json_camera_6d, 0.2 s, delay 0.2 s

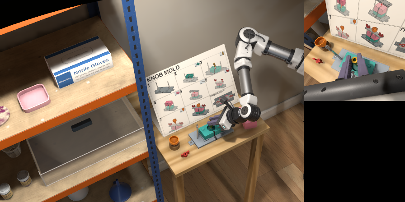R 265 91 1926, -61 19 77, 47 -70 54, 15. Base. Camera 1611, -9 -66 -75
{"arm": {"position": [0.265, 0.091, 1.926], "rotation": [-0.643, -0.691, -0.331, 0.468, -0.696, 0.544], "gripper": 0.015}, "base": [0.000, 0.000, 0.000]}

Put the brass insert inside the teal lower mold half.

{"arm": {"position": [0.266, 0.094, 1.928], "rotation": [-0.644, -0.691, -0.330, 0.467, -0.696, 0.546], "gripper": 0.008}, "base": [0.000, 0.000, 0.000]}
